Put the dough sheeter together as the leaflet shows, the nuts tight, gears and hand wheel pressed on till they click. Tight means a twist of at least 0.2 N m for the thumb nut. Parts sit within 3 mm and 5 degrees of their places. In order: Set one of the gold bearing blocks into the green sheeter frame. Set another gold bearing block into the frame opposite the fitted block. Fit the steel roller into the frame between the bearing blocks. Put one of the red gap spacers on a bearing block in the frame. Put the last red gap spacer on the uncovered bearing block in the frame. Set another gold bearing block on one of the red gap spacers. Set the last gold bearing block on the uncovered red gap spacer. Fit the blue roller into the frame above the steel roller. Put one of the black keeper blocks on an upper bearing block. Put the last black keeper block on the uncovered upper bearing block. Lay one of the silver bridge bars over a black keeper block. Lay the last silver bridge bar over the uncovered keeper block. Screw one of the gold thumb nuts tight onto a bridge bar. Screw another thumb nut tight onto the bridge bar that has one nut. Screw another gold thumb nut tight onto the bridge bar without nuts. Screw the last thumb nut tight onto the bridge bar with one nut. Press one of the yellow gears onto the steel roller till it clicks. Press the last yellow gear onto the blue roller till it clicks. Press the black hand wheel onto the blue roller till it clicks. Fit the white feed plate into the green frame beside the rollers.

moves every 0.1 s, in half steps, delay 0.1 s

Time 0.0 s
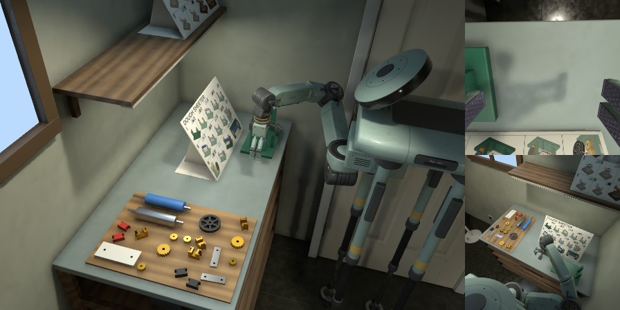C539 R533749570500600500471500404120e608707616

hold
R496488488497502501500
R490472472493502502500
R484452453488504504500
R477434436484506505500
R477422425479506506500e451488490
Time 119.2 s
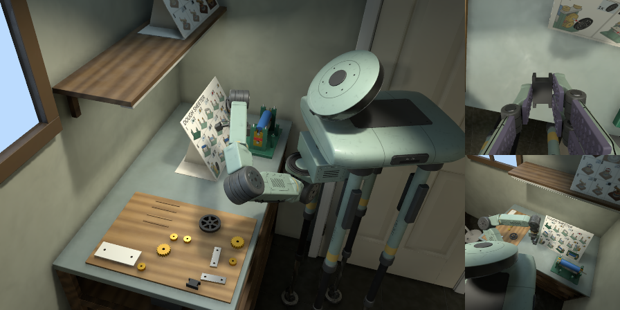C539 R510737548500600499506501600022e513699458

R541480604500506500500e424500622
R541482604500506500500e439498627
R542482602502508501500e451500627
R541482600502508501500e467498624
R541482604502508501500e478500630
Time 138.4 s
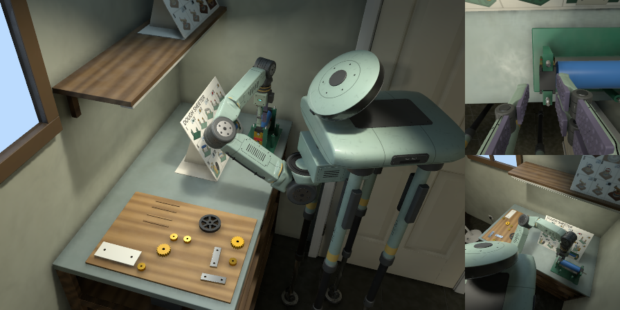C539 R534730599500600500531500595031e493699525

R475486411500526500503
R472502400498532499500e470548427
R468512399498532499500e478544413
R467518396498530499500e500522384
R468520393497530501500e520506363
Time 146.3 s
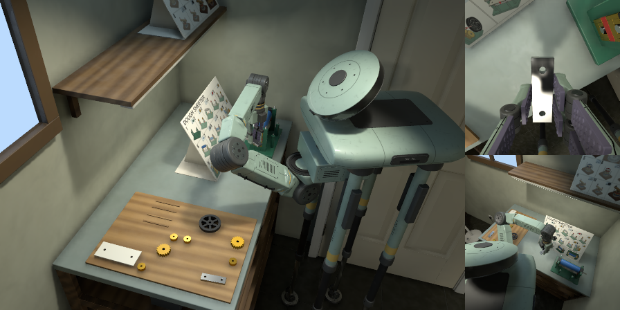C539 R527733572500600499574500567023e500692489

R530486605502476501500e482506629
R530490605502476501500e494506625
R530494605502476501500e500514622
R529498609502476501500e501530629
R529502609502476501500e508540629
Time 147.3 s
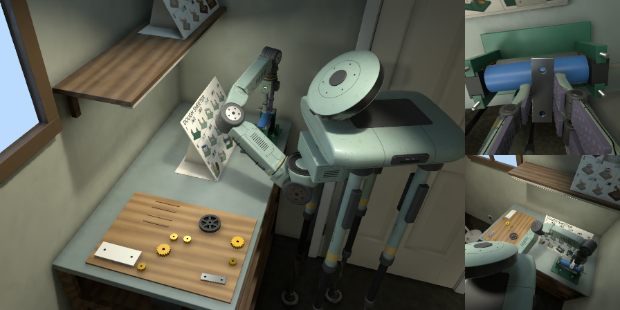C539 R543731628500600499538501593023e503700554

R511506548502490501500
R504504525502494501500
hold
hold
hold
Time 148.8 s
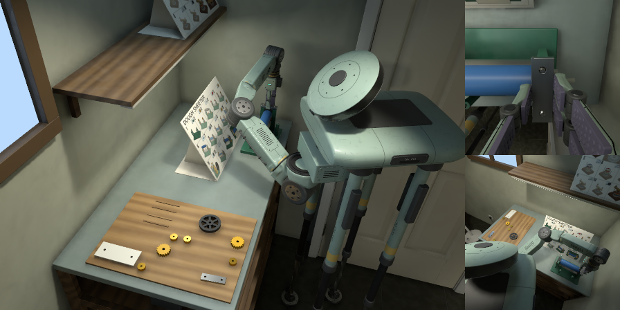C539 R548737645500600500529500596023e511703567

hold
hold
R500500500501500498510
R500500500501500498508
hold
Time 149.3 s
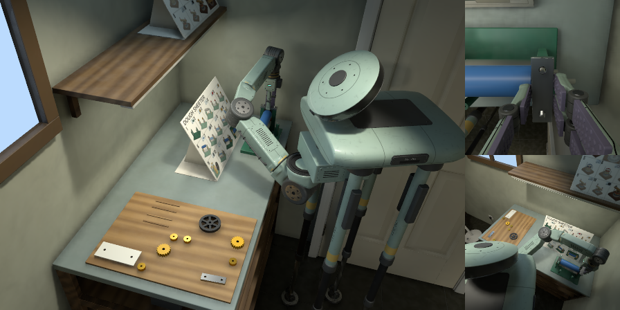C539 R548737645500600500529500596028e511703567

hold
R500496500
R499478497
R498460493
R492454472
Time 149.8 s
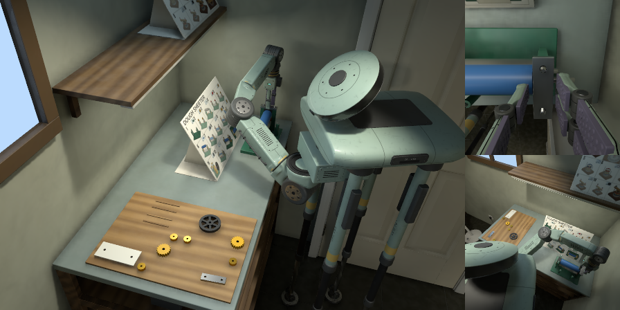C539 R548734645501600500529500596032e511703567

R486458447
R478472421
R473484403497498501503
R470498393e444500414
R469504391498498499500e444508410
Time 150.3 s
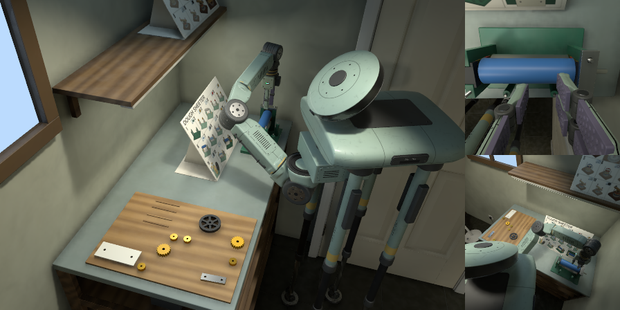C539 R543727626500600500529500596034e505697554

R470508389e447514405
R471510391498498499500e456516405
R469512391e460520405
R468514393e466526406
R471514391498498499500e471530404
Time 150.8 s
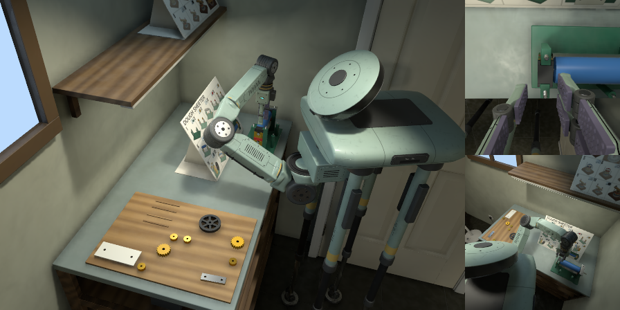C539 R534729594500600501527499596035e490702523

R472514394e477534404
R470514393e485532398
R470516393496498499500e501520382
R470514393e519506367
R471514391e531508361
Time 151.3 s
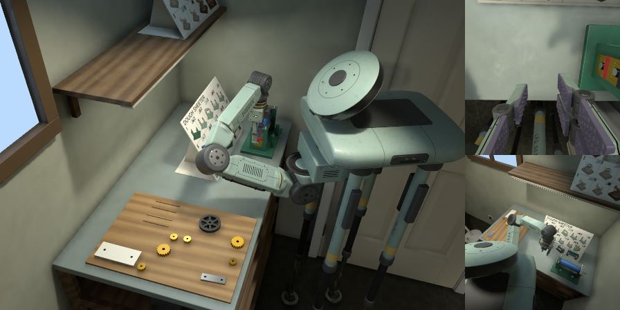C539 R528733569500600501526499597035e488709499

R471516391498498499500e548510356
R469518391e570508353
R470516393e588504354
R471516391498498499500e602508363
R470516393e612512377
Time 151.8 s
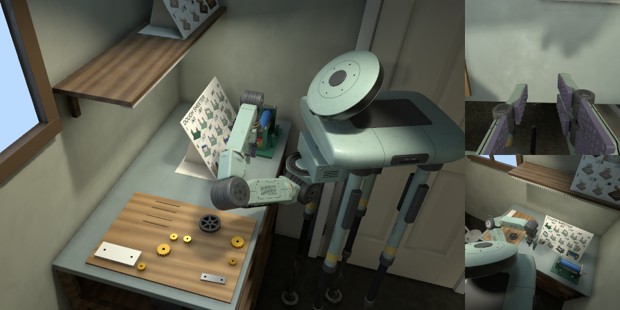C539 R520737540500600500525500597035e503711461

R470516393e623516391
R472516394e628516408
R472516394497498501500e631514421
R470516393e634508439
R469518391500498500500e635506454
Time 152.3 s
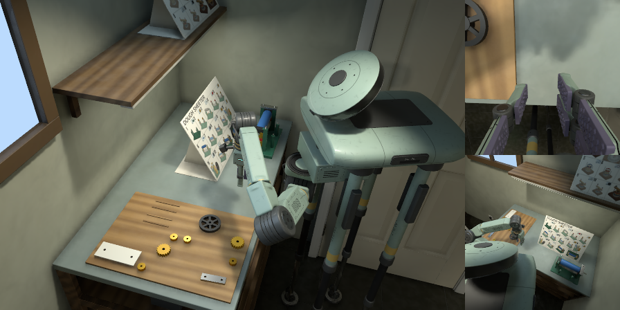C539 R513741511500600500523500597035e536716434

R469518391500498500500e628500471
R470518395e616490486
R470516395497498501500e606480499
R470516393e592476507
R470516393e566492505
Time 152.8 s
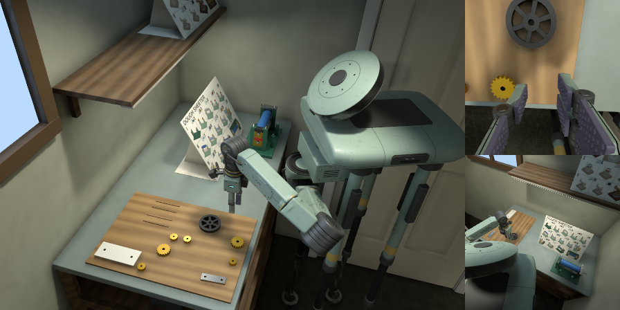C539 R506746483501600501522499598035e569715427

R468518393499498502500e550492508
R466520392e535502503
R470518395497498501500
R470518395497498501500
R468518394e506496502
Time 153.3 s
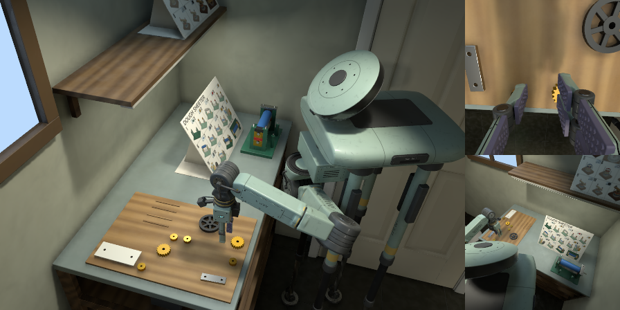C539 R498751454501600501520499598035e581715428

R469518397497498501500e501488504
R473516403e492498499
R477512429
R483508450
R489504475
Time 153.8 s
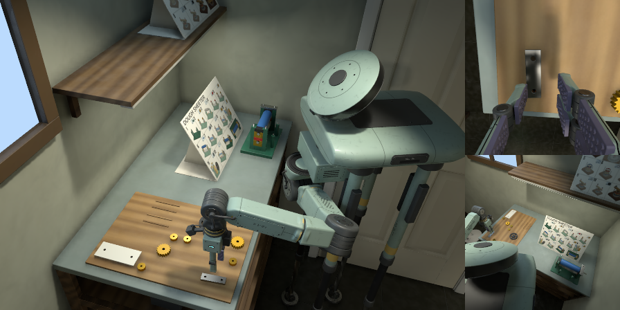C539 R492755430500600501519499598035e580716428

R494502492
hold
R499500502500498500500
hold
hold
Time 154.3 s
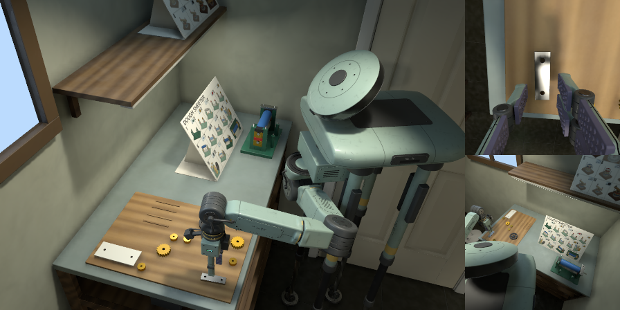C539 R492755429500600500519500598035e579717427

R500518500
R500536500500502500500
R500552500
R500556500500502500500
R500550500
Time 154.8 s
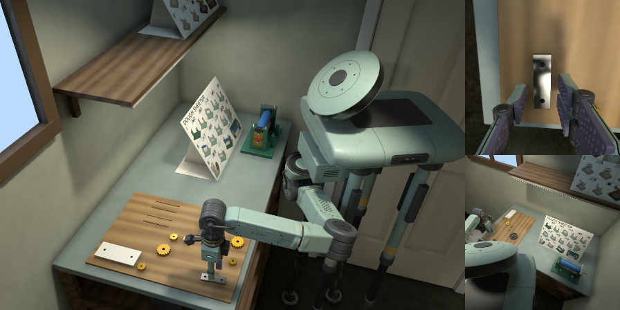C539 R492763429500600500520500598035e580720426

R500534500
R500516500
hold
hold
R500500500500500500485
hold
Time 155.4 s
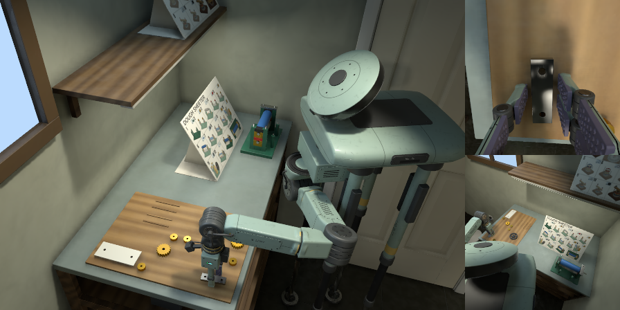C539 R492770429500600500520500598035e580724426

hold
hold
hold
hold
hold
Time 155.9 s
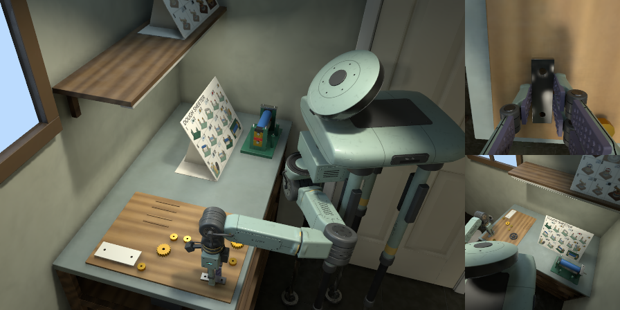C539 R492770429500600500520500598024e580724426

hold
R503478505
R504456514
R511444537
R515444562500502500500
R521452583
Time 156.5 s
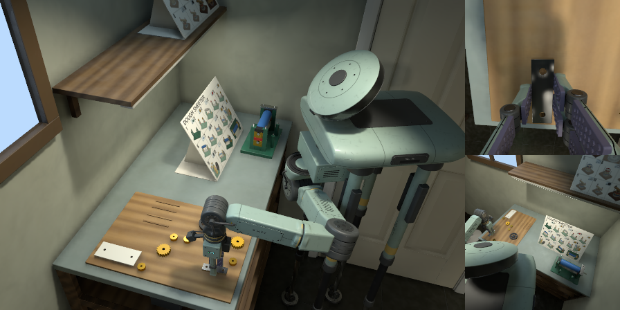C539 R493761434500600500520500598023e581720427

R526462593500502500500
R527468602
R525474601503502499500
R526476606503502499500
R528478606e483480507
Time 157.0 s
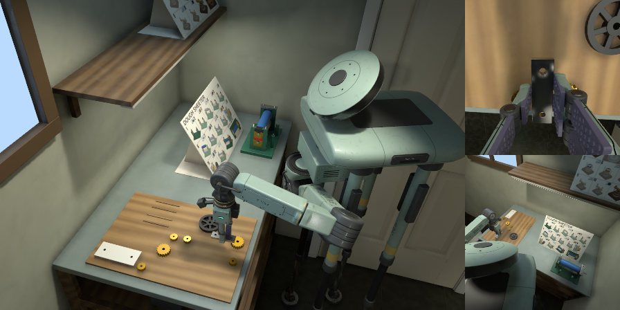C539 R500751463500600499522501598023e582710431

R528478606501502498500e469494498
R527480604e458494499
R526480606503502499500e444498498
R526480606502502501500e430502496
R526482606e423494504
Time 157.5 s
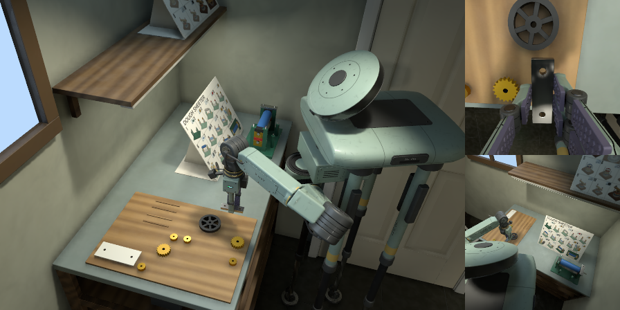C539 R506746488500600499523501597023e574708431

R525484603503502499500e420484513
R526482606e417474523
R528482606503502499500e423458536
R526482606e410466542
R526482606502502501500e385482548
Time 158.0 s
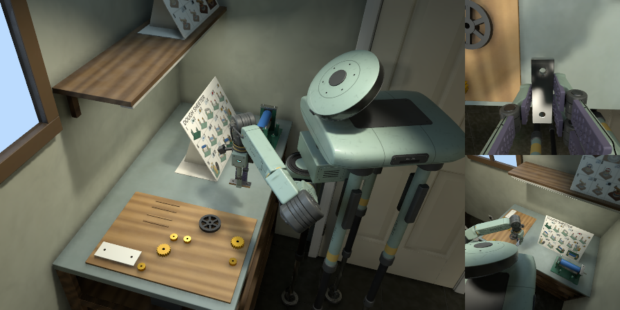C539 R513741515500600499525501597023e553701435

R525482607e370490560
R526482606503502499500e372490575
R526482606e377492590
R526482606503502499500e385494605
R527482608e393496618
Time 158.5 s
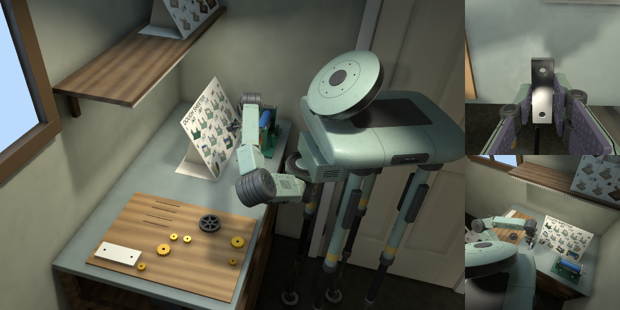C539 R520737543500600499526501597023e522697453

R527480608502502501500e405500629
R526482606e417506635
R527484604502502501500e429514639
R526488606e443516641
R527492604502502501500e460516639
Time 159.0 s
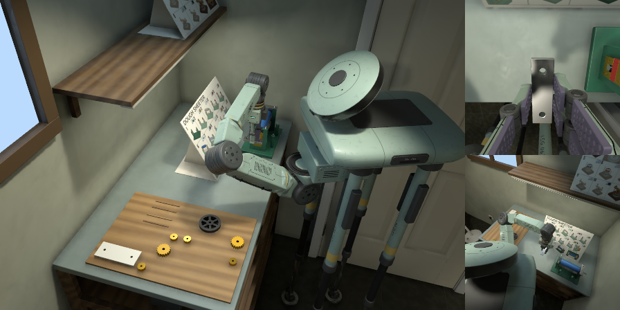C539 R527732571500600499528501596023e497697487

R527496602e479510626
R524502592501502498500e498498601
R518504571e506494571
R511504550502502501500e500506551
R504502525e497510528
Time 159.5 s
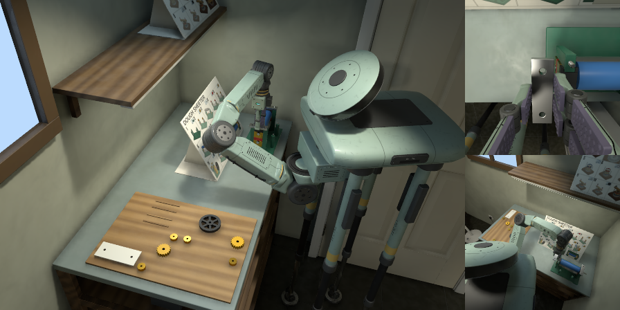C539 R533732595501600499529501596023e492698517

hold
hold
hold
R503500516
R509502530
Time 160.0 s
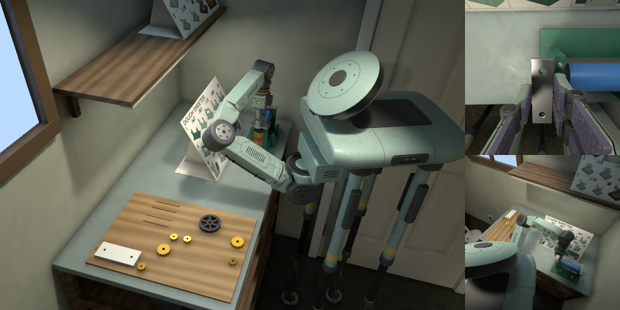C539 R533732597500600500530500596023e492699521

R509504530
R505508516
R502510507
R501512503
R500518500
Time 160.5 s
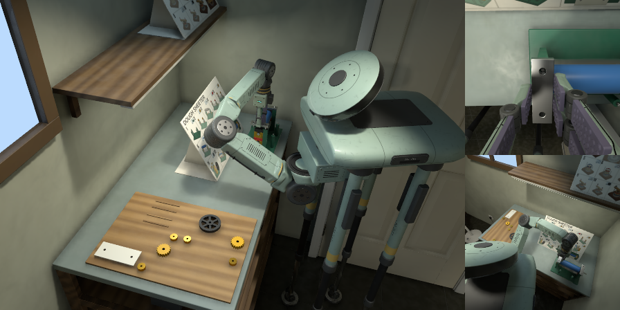C539 R534734602500600500530500596023e493698526

R501520498
hold
R500502500
hold
hold
R500500500500500500510
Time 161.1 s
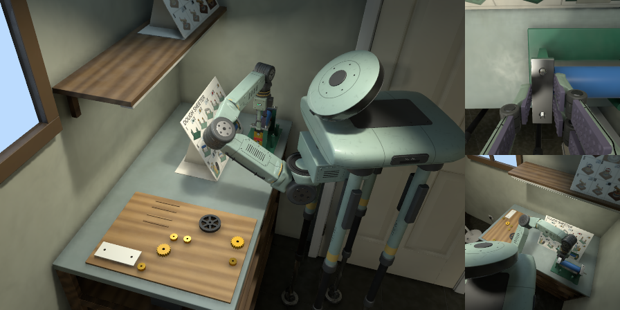C539 R535738602500600500530500596023e492700526

R500500500500500500508
hold
hold
R500488500
R499468497
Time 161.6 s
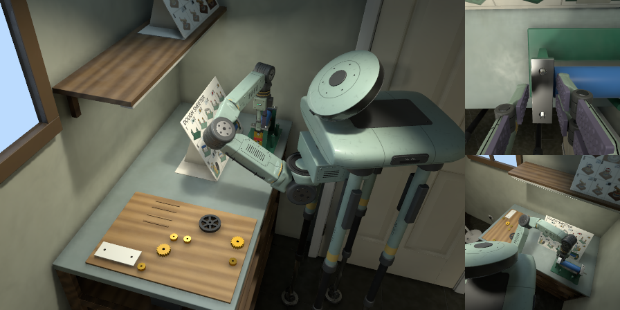C539 R534737602500600500530500596032e492700526

R492456487500498500500e505490491
R484458467500496500500e499494472
R470470444500494500500e491500444
R459486421500490500500e487512420
R451500406500486500504e484524402
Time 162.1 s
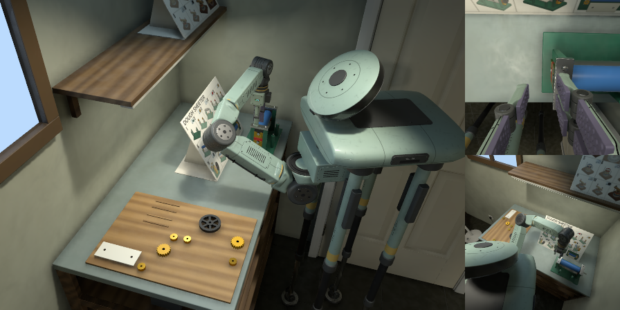C539 R530728593500600500526500596032e493698519

R449510401498486499500e485534398
R451516401498488499500e489540399
R451520401498488499500e499540396
R450522403498488499500e520524382
R449524401498488499500e543510371
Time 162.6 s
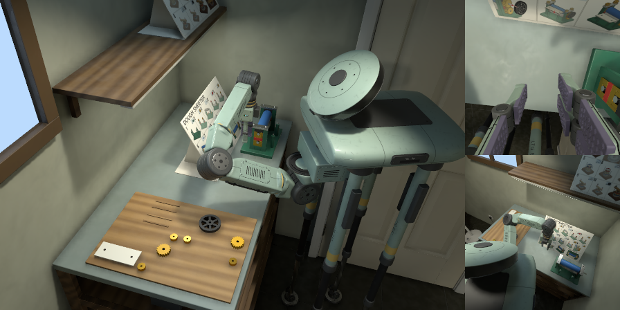C539 R517731567500600501514499599036e490707492

R451524401497488501500e555508373
R449524401497488501500e566508378
R450524403498488499500e575506390
R450522403500488500500e578510399
R450522403499490502500e582508411
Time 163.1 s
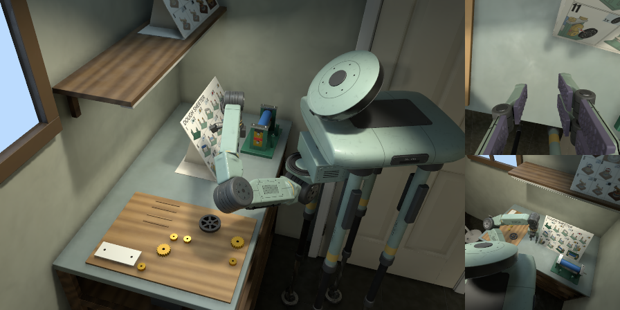C539 R504738540501600500503500600036e505710459

R451524401497488501500e589502422
R452522404498488499500e587500436
R449522405500488500500e585496446
R450522403499488502500e572508454
R449522401497488501500e564506465
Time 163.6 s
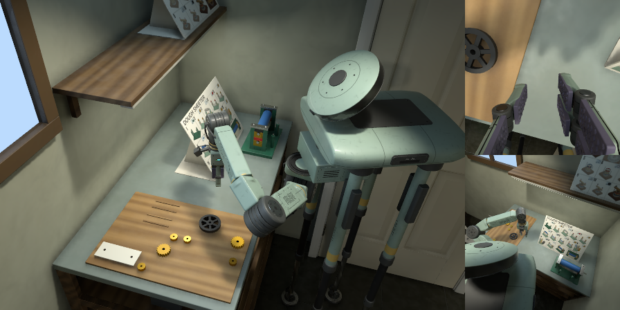C539 R491744514501600501492500600036e528712439

R450524403497490501500e558504473
R449524401499488502500e546516475
R450522403499488502500e540510482
R449522405499488502500e537496489
R449522405497488501500e528498492
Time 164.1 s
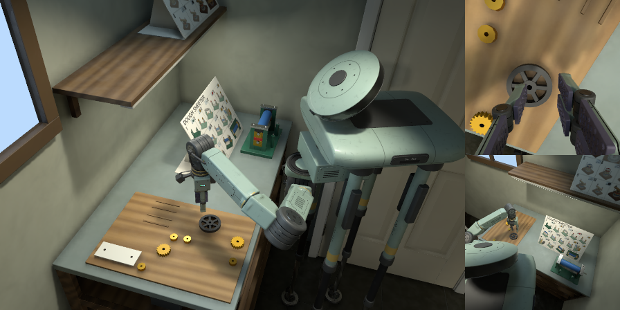C539 R478750487501600500482500598036e543715432

R454522411499490502500
R458520423499490502500
R470514444
R481508468497496501500
hold
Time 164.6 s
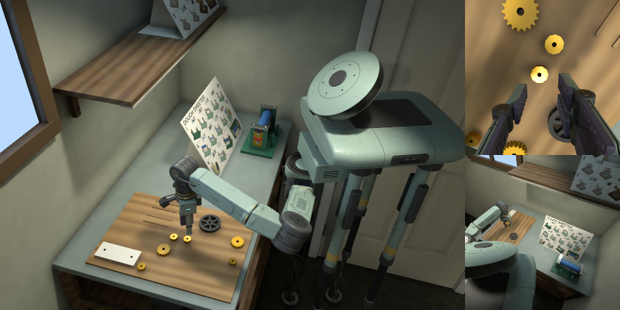C539 R468755467500600500473500596036e547717430

hold
R499500502500500500500
hold
hold
R500516500
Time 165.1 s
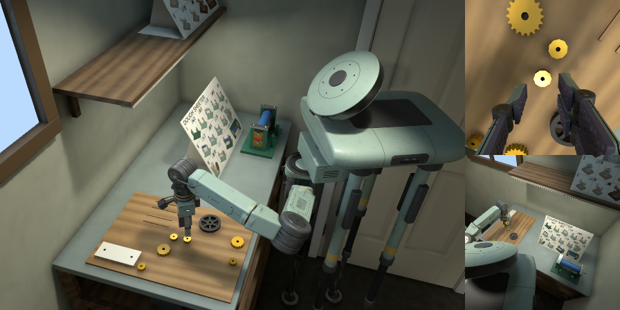C539 R467755466500600500473500596036e546717430

R500532500
R500546500
R502550501
R500542500
R500530500
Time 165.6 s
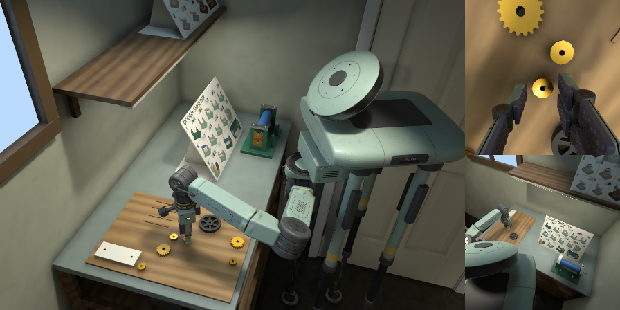C539 R467765466500600500473500596036e547722428

R499516502
hold
R500500500
R500500500500500500479
hold
hold
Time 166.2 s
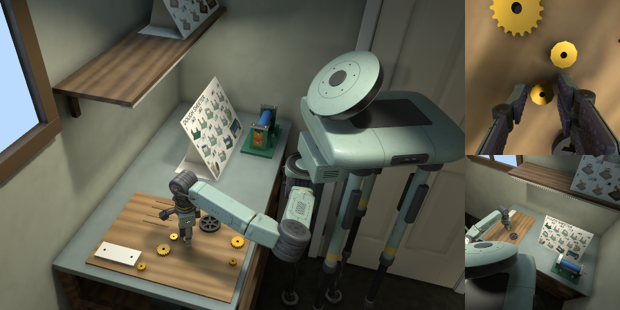C539 R467768467500600500473500596036e547723428

hold
hold
hold
hold
hold
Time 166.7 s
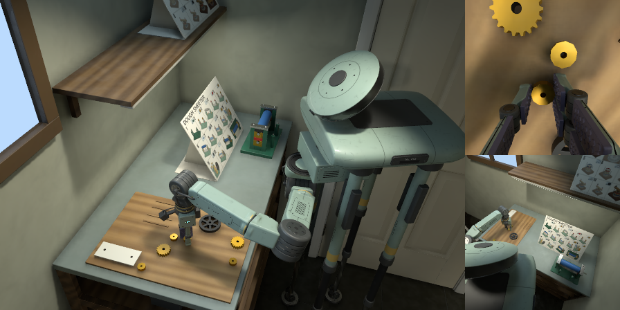C539 R467768467500600500473500596024e547723428

hold
hold
R503478505
R506456513
R517442537
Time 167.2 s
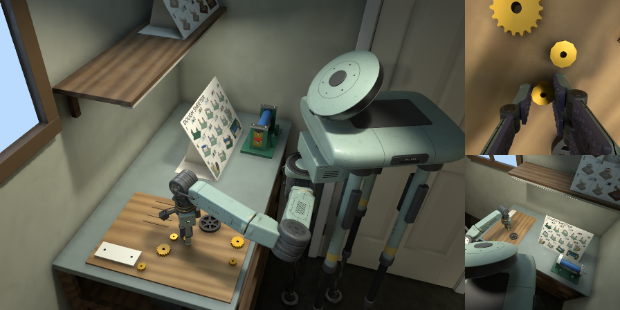C539 R467767467500600500473500596024e547723428

R528444562500496500500
R536452582500494500500
R541460592501494498500
R542470596501492498500
R543474599501492498500
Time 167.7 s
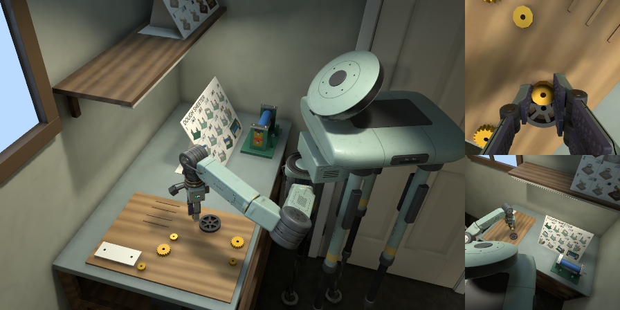C539 R475753484500600499470500595024e546713432

R543478599503492499500
R543478599503494499500e470470526
R543480599502494501500e449490525
R543480599502492501500e441492531
R543480599501492498500e432494539
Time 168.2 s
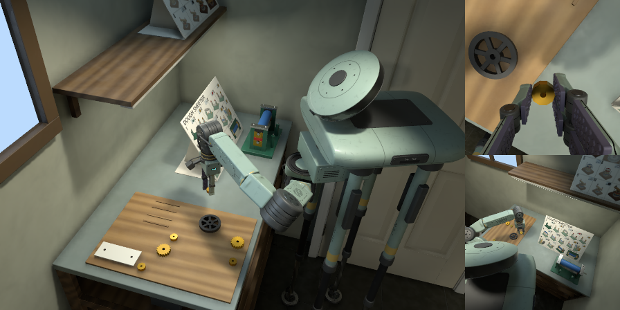C539 R486747510500600499463500593024e538704439

R544480601501494498500e424496546
R543480599503494499500e424496553
R543478599503492499500e422494563
R545478599500492500500e420494575
R542478601500494500500e425490585
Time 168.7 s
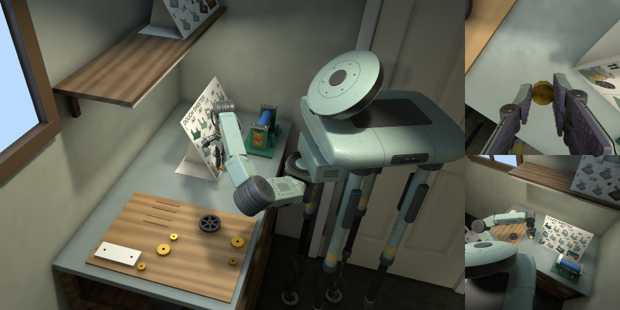C539 R497741537500600500457500590024e518702452

R543476599503494499500e432492591
R544476597503492499500e438494597
R544478597502492501500e437502608
R543480599500492500500e448496613
R541480598500492500500e465490613
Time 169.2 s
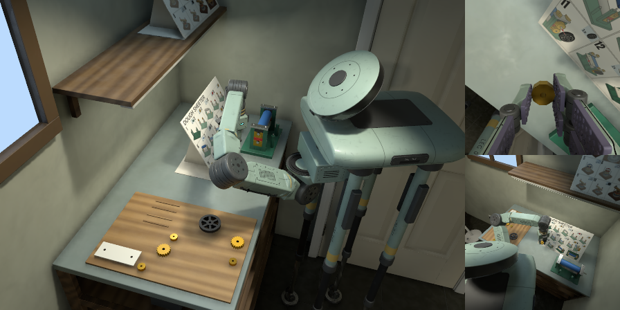C539 R509735564500600500451500587024e500699478

R541478598502494501500e478486611
R543480599502494501500e484492613
R544482601503492499500e491494615
R543486599503492499500e504490609
R541490598502492501500e507500612
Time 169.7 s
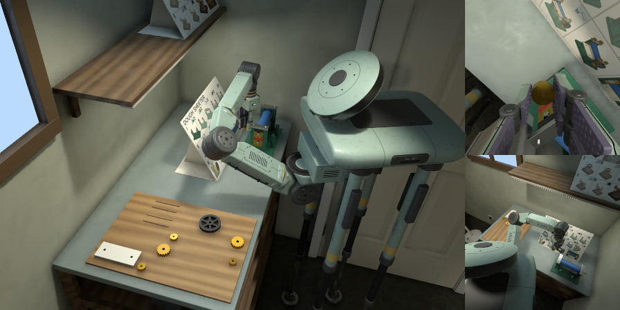C539 R520730591500600499445501584024e493696509

R542496601502492501500e514502610
R542500601502494501500e528494600
R542500601502494501500e536490594
R542502602502492501500
R540506602502492501500
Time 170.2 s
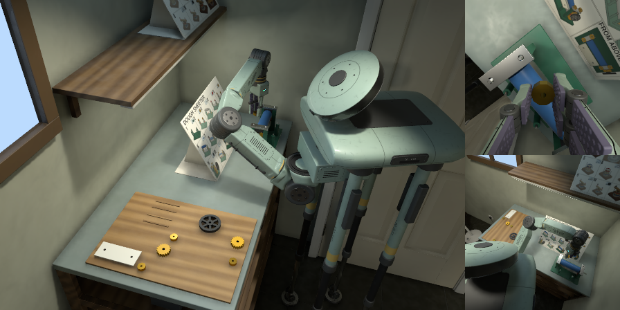C539 R532728617500600499440501580024e499695539

R541508600502494501500
R541508598504494501500
R536510590504494501500
R523508569
R516506546503498499500
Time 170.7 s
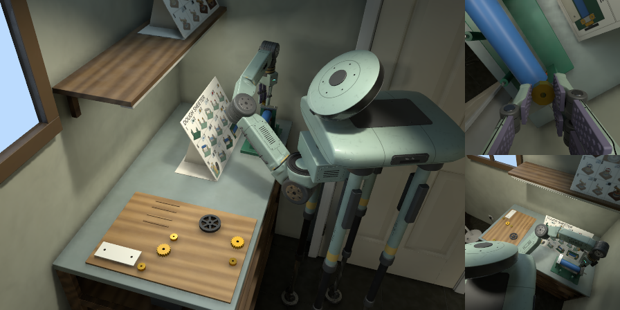C539 R543730644500600499435501576024e513695563

R507502523503498499500
hold
hold
hold
R486500491
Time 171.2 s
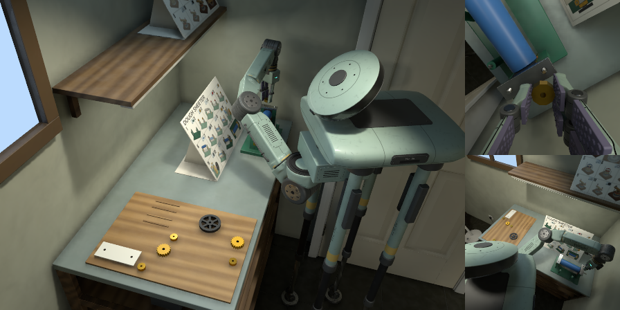C539 R545731650500600500434500575024e517697568

R478502484
R478504482
R487508489
R493510496
R498510499
